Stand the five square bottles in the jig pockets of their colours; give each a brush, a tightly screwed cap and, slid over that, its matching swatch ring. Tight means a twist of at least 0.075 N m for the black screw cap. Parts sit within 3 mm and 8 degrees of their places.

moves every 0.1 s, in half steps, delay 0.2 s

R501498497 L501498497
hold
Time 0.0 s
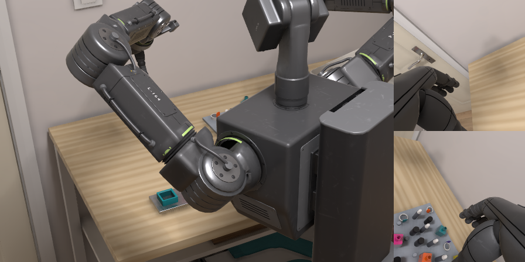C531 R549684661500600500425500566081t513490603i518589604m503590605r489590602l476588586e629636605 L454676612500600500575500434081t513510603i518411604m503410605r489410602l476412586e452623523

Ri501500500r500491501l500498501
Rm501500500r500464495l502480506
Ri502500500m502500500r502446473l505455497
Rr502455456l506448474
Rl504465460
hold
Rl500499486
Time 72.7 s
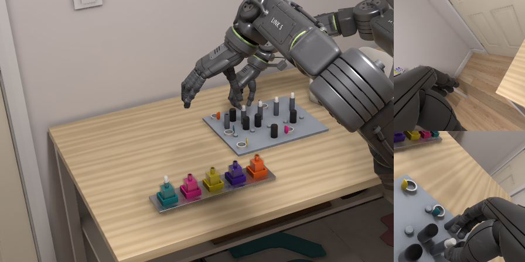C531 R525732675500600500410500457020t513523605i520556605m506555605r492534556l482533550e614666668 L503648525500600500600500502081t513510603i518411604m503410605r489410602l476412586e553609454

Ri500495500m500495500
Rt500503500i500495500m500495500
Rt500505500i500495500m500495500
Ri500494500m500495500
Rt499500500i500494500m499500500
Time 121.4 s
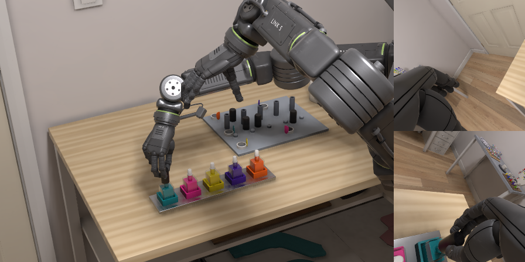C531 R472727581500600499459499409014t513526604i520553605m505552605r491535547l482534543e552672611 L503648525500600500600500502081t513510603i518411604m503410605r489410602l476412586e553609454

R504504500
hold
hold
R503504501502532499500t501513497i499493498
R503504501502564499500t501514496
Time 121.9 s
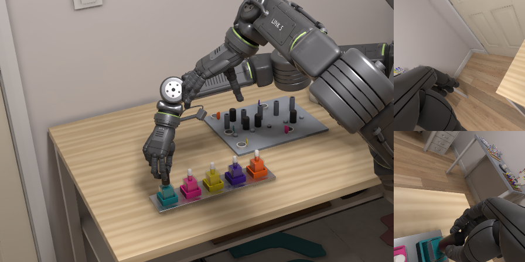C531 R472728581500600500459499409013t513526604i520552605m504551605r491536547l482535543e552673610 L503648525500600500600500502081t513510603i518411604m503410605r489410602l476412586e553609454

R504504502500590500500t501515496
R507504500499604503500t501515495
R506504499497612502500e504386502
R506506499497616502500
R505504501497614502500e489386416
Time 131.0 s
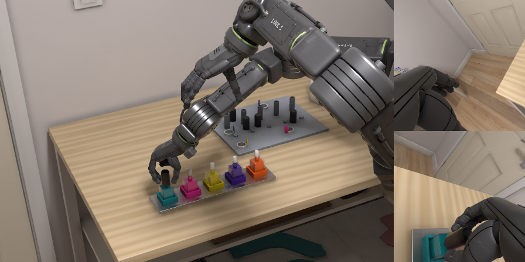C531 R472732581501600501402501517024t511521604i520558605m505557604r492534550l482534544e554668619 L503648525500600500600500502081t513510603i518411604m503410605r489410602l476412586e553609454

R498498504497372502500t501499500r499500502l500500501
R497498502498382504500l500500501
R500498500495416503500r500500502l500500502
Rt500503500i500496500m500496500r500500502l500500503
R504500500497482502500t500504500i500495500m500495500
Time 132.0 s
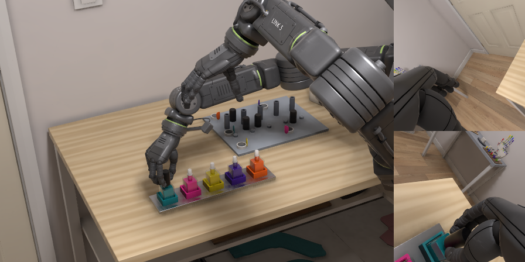C531 R472733581500600500433500425016t513524604i520552606m505552606r492534555l482533550e556679622 L503648525500600500600500502081t513510603i518411604m503410605r489410602l476412586e553609454

Rt501513496i499495497m500496497r500500497l501500498
Rt501516496i498493498m500494498
R503498501501524502500t501514496e502484515
R503498501503562501500m499494498r500500498l500500498
R505500501500596500500i499492497r500500498
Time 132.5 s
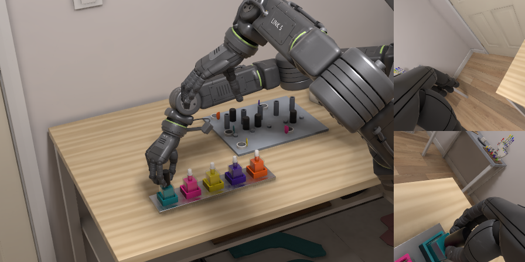C531 R472733581500600500433500426014t513525604i520552605m506551605r492534553l482533548e556679622 L503648525500600500600500502081t513510603i518411604m503410605r489410602l476412586e553609454

R505502501498614501500r500500498l500500498e504468518
R505502501497624502500r500500498l500500498e498490497
R503500501498634501500
R500500500499642503500r500500498l500501498
R500500500499648503500
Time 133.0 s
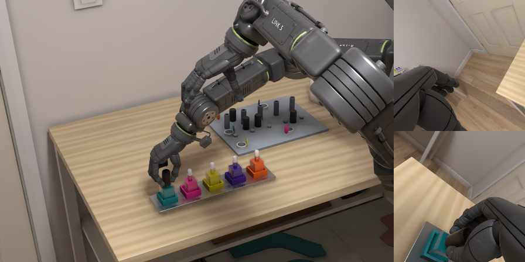C531 R473733582501600501401501483013t512526604i520552605m505551605r492534550l482533545e557672626 L503648525500600500600500502081t513510603i518411604m503410605r489410602l476412586e553609454

R503500501502650503500e468512381
R504502500503642501500r500501499l500501499e469500357
R507506500503632498500e475480328
R507502500502610499500t502508498i499496499m500496499e487478328
R504494500501574502500t500501500i500499500m500499500r500499500l500499500
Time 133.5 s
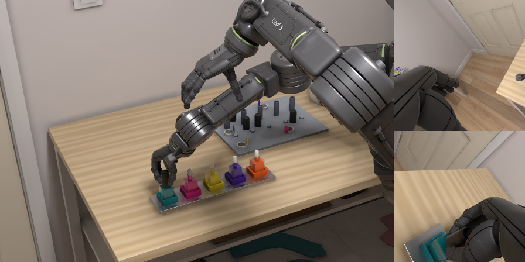C531 R472733582500600500432501573013t512525604i520551605m505551605r492534548l482535543e551674609 L503648525500600500600500502081t513510603i518411604m503410605r489410602l476412586e553609454

R503490501499524503500t500499500i500501500m500501500
R503494501500468500500t499499500i500502500m500502500r500499501e498480543
R505496504500424500500t500498500i500502500m500503500e502474611
R505496501500392500500t500498500i500503500m500503500e513494644
R504494500498374501500t500497500m500503500e522510648
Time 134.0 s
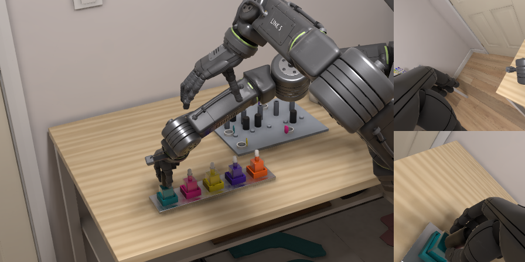C531 R472733582501600501455500589017t512523604i521553605m505552605r492533548l482534543e549669591 L503648525500600500600500502081t513510603i518411604m503410605r489410602l476412586e553609454

R503494498498364501500t500498500i500502500
R502494499498360501500t501500500i500502500m500503500r500500502l501499502
R503494501498358501500t501500500i500502500r500499502l501499504
R503496501498360501500r499501504
R501496502497364502500i499501500m501501500r499501503
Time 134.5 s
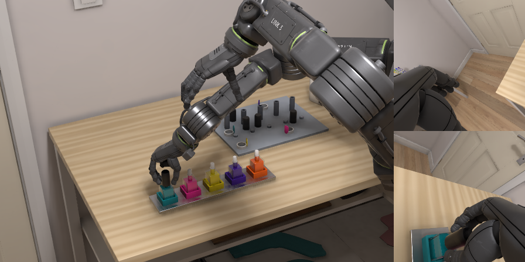C531 R472733581501600501402501522023t512521604i521556605m505556605r492533550l482533544e554669618 L503648525500600500600500502081t513510603i518411604m503410605r489410602l476412586e553609454

R498494504497370502500i499501500r500500502l500500501
R498496504497378502500r500500502l500500501
R498496501495390503500l500500501
R502498499497402502500r500500502l500500501
R503500498497414502500l500500502
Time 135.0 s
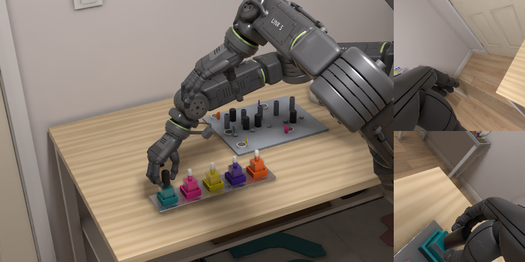C531 R472733582501600502423502437025t512521604i520558605m506558605r492533554l482533548e557675625 L503648525500600500600500502081t513510603i518411604m503410605r489410602l476412586e553609454

R505500497497440502500r500500501
Rt500503500i500498500m500497500
R506500499t500504500i500496500m500495500
R505500501t500504500
R505500501t500504500i500496500m500495500
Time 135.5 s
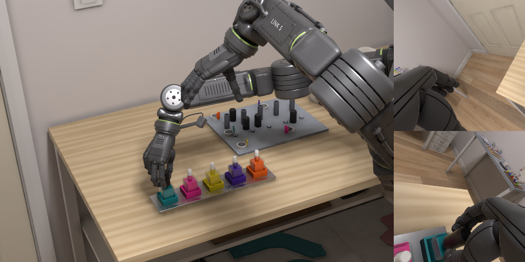C531 R472733581500600499459499409023t512522604i520557605m506557605r492533555l482533550e552679609 L503648525500600500600500502081t513510603i518411604m503410605r489410602l476412586e553609454

Rt500504500i500496500m500495500
Rt500499500i500501500m500495500
Rt501503499i500499499m500499499
Rt501509497i499497499m499497498r500501498l500500499
Rt501511497i499496499r500500497l501500498
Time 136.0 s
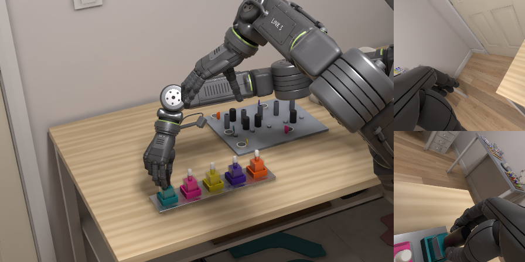C531 R472733581500600500459500409017t512523605i520554605m506551606r492534555l482533550e552679607 L503648525500600500600500502081t513510603i518411604m503410605r489410602l476412586e553609454

R504498502500516500500t500507498i500497499m500498499e507498535
R504498502502542499500t501507498i500496499m500497499r500500498l501500498
R505498501502564499500t501509498i500495499r500500498l500500498
R508500502500582500500t502510497m500496498r500500498
R509500499498596501500t502511497i499493498m500495498r500500498l500500498
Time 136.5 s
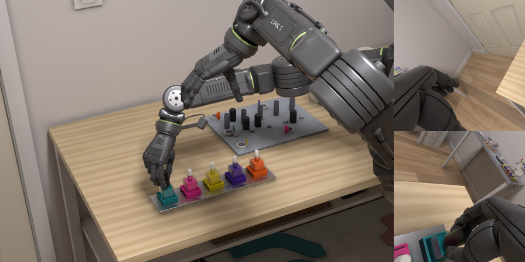C531 R471733582500600501449501414014t512526604i520554605m505551605r492534552l483533548e553679612 L503648525500600500600500502081t513510603i518411604m503410605r489410602l476412586e553609454

R509500499497610502500t502512497i498492498r500500498
R508500498497620502500r500500498l500501498e505462520
R505500497497628502500t502513496m500494498r500500498e494480490
R503500498498636504500r500501498l500501498
R502500499499642503500
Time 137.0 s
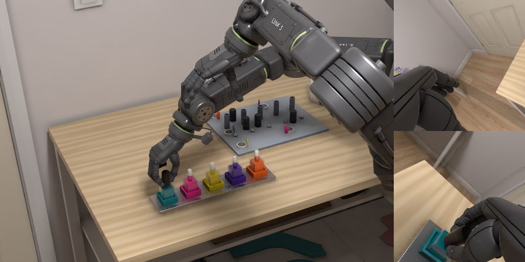C531 R472733582501600501405501468013t512527604i520554605m505551605r492534549l482533545e557671626 L503648525500600500600500502081t513510603i518411604m503410605r489410602l476412586e553609454

R501500497500644504500
R501498497501644502500
R503502498503638501500m499495498r499501499l500501499e471518361
R507506500502630499500e475496335
R507504500502610499500t502508498i499495499m500497499r500501500e488490327
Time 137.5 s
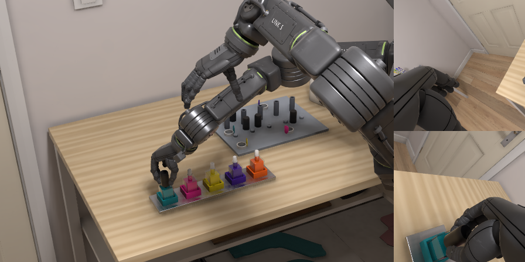C531 R472733582500600500420500560013t512526604i520553605m506550605r492534548l482534543e553672614 L503648525500600500600500502081t513510603i518411604m503410605r489410602l476412586e553609454

R503494501501574502500t501502500i500499500m501500500r501499501l500499501
R500492500499526503500t501500500i500502500m501502500
R501494502498470501500t501499500i500502500m500502500e498478546
R505498501499426498500t501499500i500503500m500503500e501480609
R507496500499392498500t500498499i500503500m500503500e514492646
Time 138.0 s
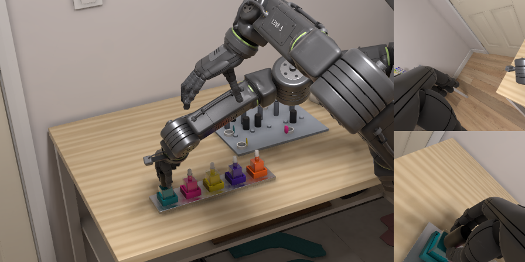C531 R472734581500600501463499593016t511524604i520554605m506551605r492534548l482534543e549670588 L503648524500600500600500502081t513510603i518411604m503410605r489410602l476412586e553609454

R506494499498370501500t500497499m500504500
R503492498498358501500
R503494498498352501500t500499500i500501500
R504494500498356501500m500503501r499500503l501499502e531508589
R503494501498362501500t501500501r499499503l501499504
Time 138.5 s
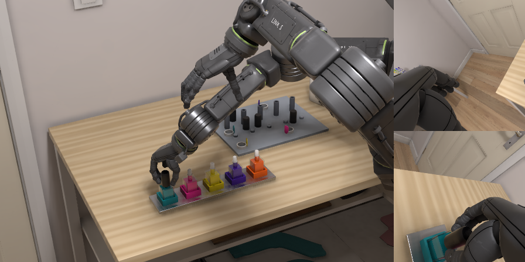C531 R472734582501600501408500539023t512521603i520557605m506555605r492534548l482534544e552667613 L503648525500600500600500502081t513510603i518411604m503410605r489410602l476412586e553609454

R501494502497370502500r500499503
R499494503497374502500r500500504
R499494503497380502500
R500496500495410503500r500501503l500500501
R502498499495446503500t500502500i500498500m500497500r500500502l500500503
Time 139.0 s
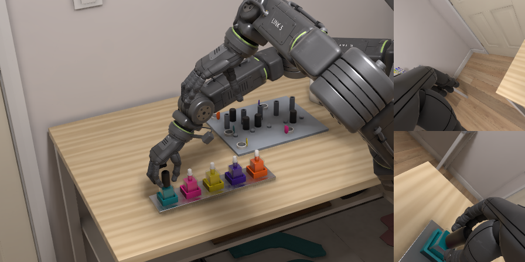C531 R473733582502600502414502450025t512521604i520558605m506558605r492533553l482533547e557672626 L503648525500600500600500502081t513510603i518411604m503410605r489410602l476412586e554609454

R503500498t500505500i500495500m500494500
hold
Rt500504500i500495500m500494500
R503500501t500499500i500495500m500499500
Rt500504499i500498500m499497499l500500499
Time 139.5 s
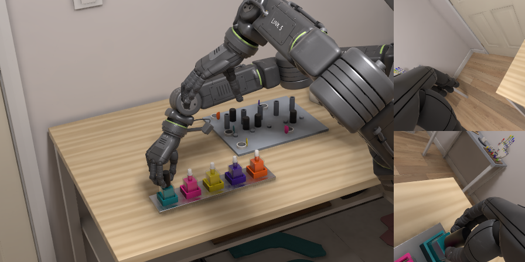C531 R472733582500600500434500425017t513524605i520554605m506553606r492533555l482533550e556678622 L503648525500600500600500502081t513510603i518411604m503410605r489410602l476412586e554609454

Rt501511497i499496498m499495497r500501498l500500498
Rt501515496i499496498m499494497r500500497
Rt501511497m500495498l501500498
R504498502500518500500r500500498l501500498
R504500502502554499500i499495498r500500498e506468525
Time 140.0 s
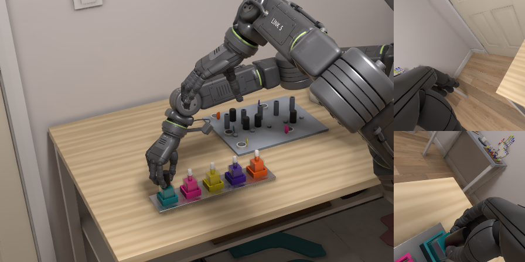C531 R472733582500600500434500425014t513526604i520553605m505551605r492534553l482533549e556678622 L503648525500600500600500502081t513510603i518411604m503410605r489410602l476412586e553609454

R504500502500590500500r500500498l500500498
R505500501500610500500e503454520
R506500499499620503500t501512496i499494498m500493497r500500498l500500498e497480499
R504500500498628504500t501514496i499493498r500500498
R502500499498638504500i499492498m500492497r500500498l500501498
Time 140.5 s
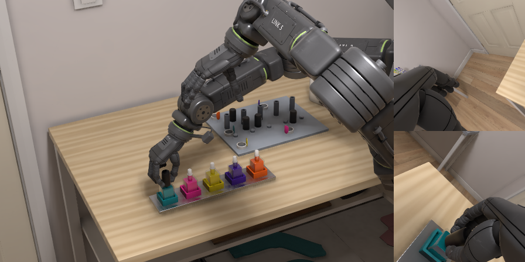C531 R473733582501600501407502463014t513526604i520553605m505552605r492534551l482533546e557672626 L503648525500600500600500502081t513510603i518411604m503410605r489410602l476412586e553609454

R501500502499646503500r499501498e471506417
R500500500502650503500e469522388
R504502500503646501500l500501499e469516364
R507506500502636499500e473494341
R508504502502620499500t501511497i499496499m499495498e483482321
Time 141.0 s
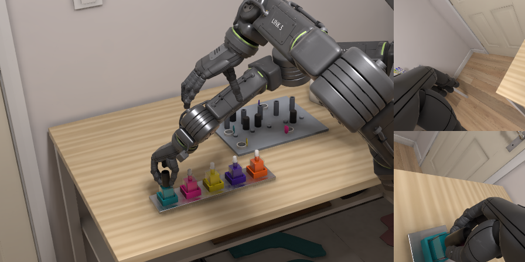C531 R472734582500600500416500555014t512526604i520552605m506551605r491534548l482534544e553672616 L503648525500600500600500502081t513510603i518411604m503410605r489410602l476412586e553609454

R504496500501584502500t500503500i500499500m500499500
R503492501501538502500t499500500i500501500m500501500l500499501
R503496501500480500500t500499500i500502500m500502500
R505498501500432500500t501498500i500502500m500502500e503480601
R507498500500398500500t501498500i500503500m500503500e513498644
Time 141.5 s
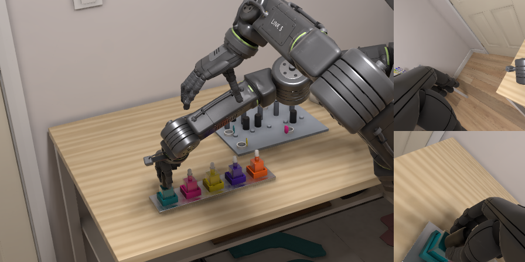C531 R472734581500600500463500593016t511524605i520553605m506552605r491534548l482534544e549671589 L503648525500600500600500502081t513510603i518411604m503410605r489410602l476412586e553609454

R504494500498380501500t500497499i500504500m500504500e520516649
R502492499497374502500
R500492500498372501500i500502500m500503500r500500502l501500501
R502494499498370501500m500502500r500500503l501499502
R502496499498370501500l501498502
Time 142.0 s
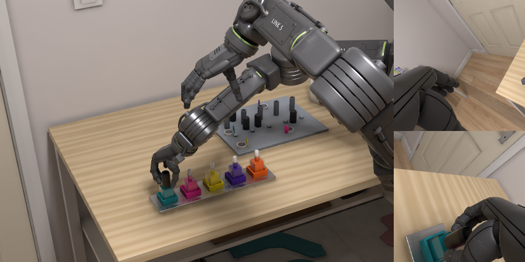C531 R473734582500600501412500547024t512520604i520557605m505556605r491534548l482534544e552669612 L503648525500600500600500502081t513510603i518411604m503410605r489410602l476412586e554609454

R501496502498370501500r500499505l500499504
R499496503497376502500l500500503
R499496503495408503500r500500504
R498496501496446505500t500501500i500499500m500498500l500501502e502520499
Rt500504500i500496500m500495500
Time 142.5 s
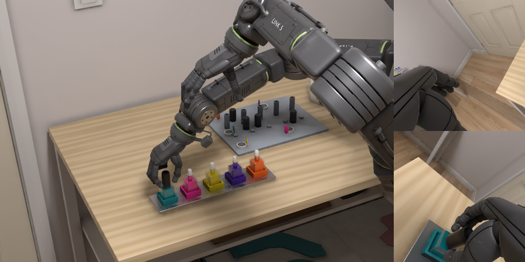C531 R473734582501600501408502461025t512520604i520558605m505558605r491533554l482532549e557673626 L503648525500600500600500502081t513510603i518411604m503410605r489410602l476412586e554609454

R502500499r500500501
R503500501500498500500i500496500m500495500
Rt500503500i500496500m500495500
Ri500496500m500495500
Rt501500500i499500500m500499499
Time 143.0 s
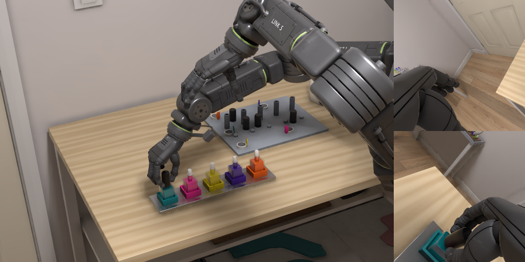C531 R472734582499600500415500447018t512523604i520554605m505553605r491534556l482533550e558675626 L503648525500600500600500502081t513510603i518411604m503410605r489410602l476412586e554609454

Rt501506498i499498499m500498498r500500499l501500499
Rt501512496i499496498m499495497r500500497l501500498
R503500501500508500500t502518494i499492497m499492496
R503500501500522500500t502519494i499490497m499491496l501500498
R503500501498534501500t501516495i498491498r500500498l500500498
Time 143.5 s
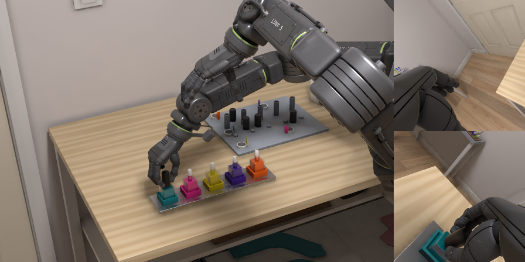C531 R472734582500600500415500447015t513525603i520553605m505551605r491534554l482533549e558675626 L503648525500600500600500502081t513510603i518411604m503410605r489410602l476412586e554609454

R503502501498542501500t501512497i499493498m500494498r500500498
R503504501500546500500r500500498l500500498
R503504501500548500500r500500498
R503506501500548500500t502515495m500492497r500500498l500501498e491486485
R504506502500548500500t502517494i498492497r500500498
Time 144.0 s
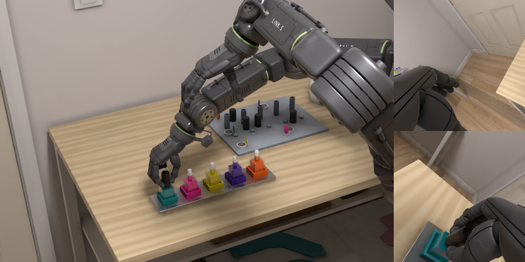C531 R472734581500600500405500469014t512525604i520552605m505551605r492534551l482533546e557672626 L503648525500600500600500502081t513510603i518411604m503410605r489410602l476412586e554609454

R504508502500556500500t503519493i498491497m500491496r500501498l500501498
R504506502502570499500
R503506501502584499500l500501498e482496450
R503506501500594500500m499490496r500501499
R503506501500598500500
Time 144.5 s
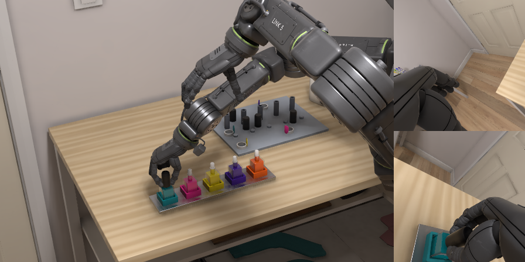C531 R472734582500600500400500508013t511526603i520552605m506551605r492534548l482534544e556670623 L503648525500600500600500502081t513510603i518411604m503410605r489410602l476412586e553609454

R503504501501600502500e482528420
R504504502502600499500
R507508503502600499500t508519494r500501499e482530389
R507506503502586499500t510519494e486508389
R505504501502558499500
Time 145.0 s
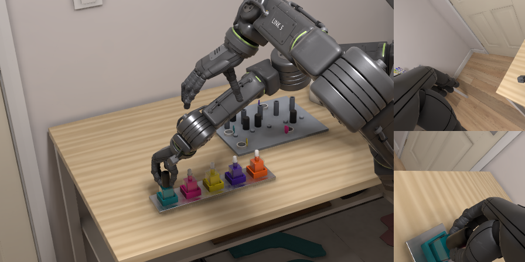C531 R472734581499600500427500569011t506527603i521550604m505551605r492535548l482535543e551672610 L503648525500600500600500502081t513510603i518411604m503410605r489410602l476412586e553609454

Rt513519493
hold
hold
Rt515518493i497491496
Rt512515495i498493497m500493497
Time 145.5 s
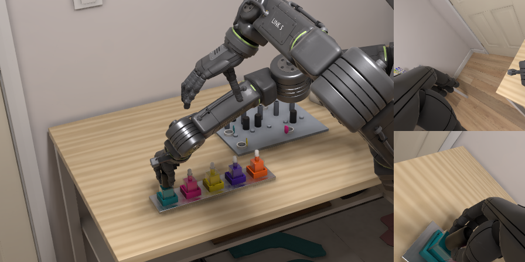C531 R472734582500600501452499588010t506528603i521550604m505550604r492536547l482535542e550672596 L503648525500600500600500502081t513510603i518411604m503410605r489410602l476412586e553609454

Rt505506499i499497499m500497499
R503502501t499500500i501500500m500501500
Rt500499500i500501500
Rt500498500i500502500m500502500
R504496500t501498500i500503500m500503500
R504488500t502495500i500506500m500507500r500500501l500500501e499488498
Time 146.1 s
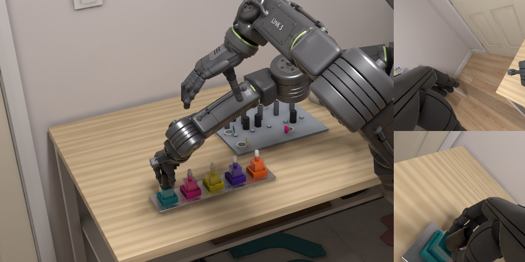C531 R472734582500600501453499588012t504526603i521551604m504551604r492536547l482535542e550672595 L503648525500600500600500502081t513510603i518411604m503410605r489410602l476412586e553609454

R504472502t506493501i500508501m500509500r500500503l500499503e498470501
R505452504t506495502i499506501m501506501r500499503l501497503e499450505
R514434519500496500500i499503501r500498506l500499503e501434537 Le498500501
R527426540500490500500t503499501r500499503e510422574
R545436571500480500500t502500500r500500503l500500502e521418616
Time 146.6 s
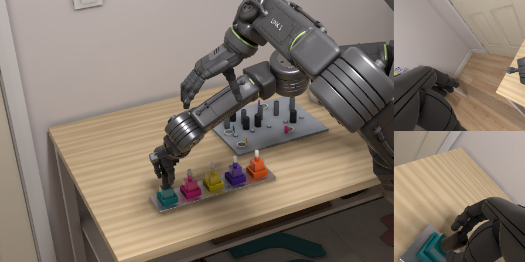C531 R472730582500600501453499588028t510519604i521559605m505560605r492535550l482533545e549668596 L503648525500600500600500502081t513510603i518411604m503410605r489410602l476412586e553609454

R560454595499472498500r500500502e540410635
R573476612499466498500e552424644
R580488620499464498500r500500502l500500501e566438643
R581496622499464498500l500500501e578456640
R581498622499464498500r500500501l500500501e589478638
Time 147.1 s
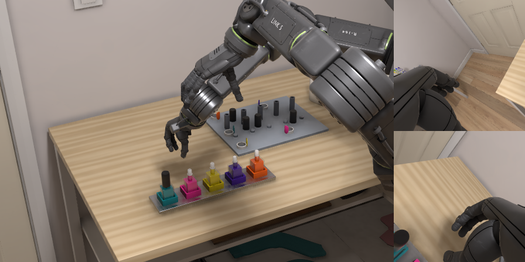C531 R482720597499600501439499579028t512519604i520560605m505560605r492534554l482533547e554652617 L503648525500600500600500502081t513510603i518411604m503410605r489410602l476412586e554609454

R578500621499464498500l501500502e595492629
R578500621499462498500e604500622
R578500621499462498500e614500611
R578500621499464498500e621514602
R577500619499464498500e628532595
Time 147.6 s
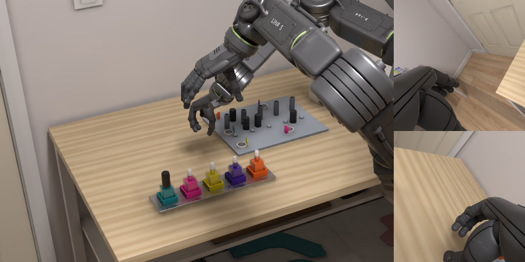C531 R497720622499600500421499561028t512519604i520560605m505560605r492534555l482533550e572646644 L503648525500600500600500502081t513510603i518411604m503410605r489410602l476412586e554609454

R577500619500464500500e632538583
R575500620500464500500e637542571
R575502620500464500500e632542556
R575506620502464499500
R573512617502464499500
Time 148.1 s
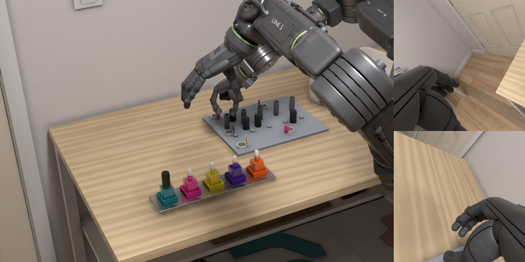C531 R513720646500600500408500539028t512519604i520560605m505560605r492534555l482533550e599651663 L503648525500600500600500502081t513510603i518411604m503410605r489410602l476412586e553609454

R563530600501470502500
R548548576501476502500
R531556547e529534506
R515552521e504528502
R507536508
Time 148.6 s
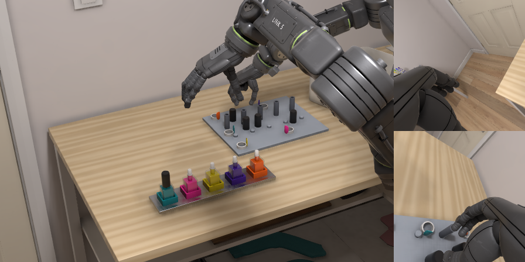C531 R526726666499600500402500519028t512519604i520560605m505560605r492534555l482533550e620658669 L503648525500600500600500502081t513510603i518411604m503410605r489410602l476412586e553609454

hold
hold
hold
hold
hold
R501498497
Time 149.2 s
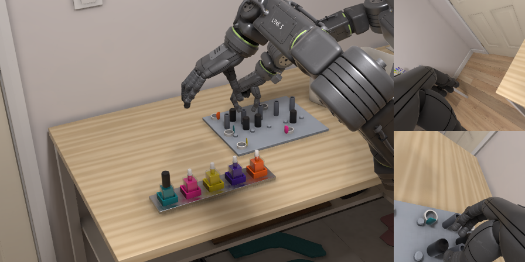C531 R527731668499600500401499517028t512519604i520560605m505560605r492534555l482533550e621662669 L503648525500600500600500502081t513510603i518411604m503410605r489410602l476412586e553609454

R499498494
hold
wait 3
R502512499
R502526499
R502538499
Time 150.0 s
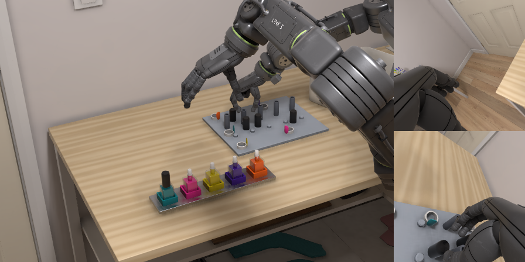C531 R527731668499600500401499517028t512519604i520560605m505560605r492534555l482533550e620662669 L503648525500600500600500502081t513510603i518411604m503410605r489410602l476412586e553609454

R501540497
R502536496
R501524497t500502500i500497500m500497500
R502516499t500504500i500495500m500495500
Ri500495500m500495500
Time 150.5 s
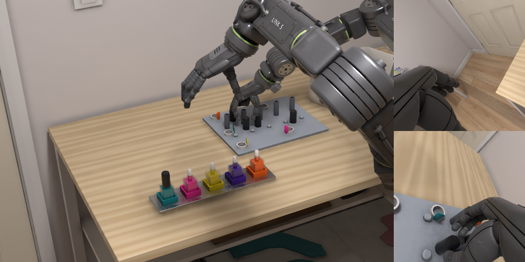C531 R527739667500600500401500517028t512519604i520559605m505560605r492534555l482533550e618664669 L503648525500600500600500502081t513510603i518411604m503410605r489410602l476412586e553609454

Rt500504500i500495500m500495500
Rt500504500i500495500m500495500
Ri500495500m500495500
Rt500499500m500499500
Rt501504499i499498499m500498499
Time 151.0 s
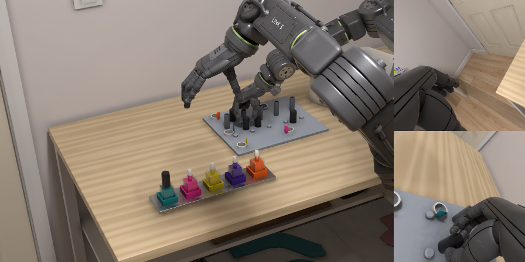C531 R526740668499600500401499517017t512523604i520553606m505553606r492534555l482533550e618665669 L503648525500600500600500502081t513510603i518411604m503410605r489410602l476412586e553609454

Rt501510498i499497499m500497498r500500498l500500498
R503488498t502514496i499496498m499495497
R503466498r500500497
R502434499i499493498m500493498l500500498
R501398497r500500498
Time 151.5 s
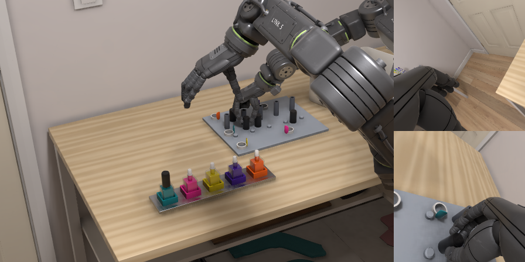C531 R527740668500600500401500517015t513525604i520552605m505552605r492534554l482533548e618665669 L503648525500600500600500502081t513510603i518411604m503410605r489410602l476412586e553609454

R493390485500492500500t501511497r500500498l501500498e516464500
R484404463500478500500r500500498l501501498
R474434441499464498500
R467460426499456498500r500500498l500500498
R463476420500452500500
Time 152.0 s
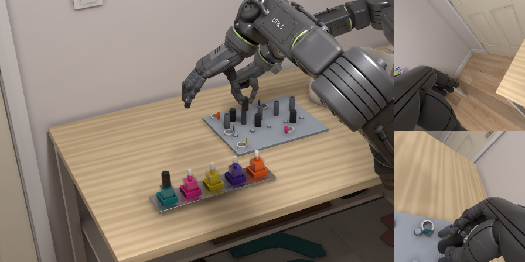C531 R525722665499600500401499511014t513524604i520551605m506551606r492534551l483534545e621660669 L504648525500600500600500502081t513510603i518411604m503410605r489410602l476412586e553609454

R461484416500450500500r499500498l500500498
R463490415500450500500
R463492415500450500500
R464494417498450501500r500501499l500501500e437500485
R463494415498448501500e435500481
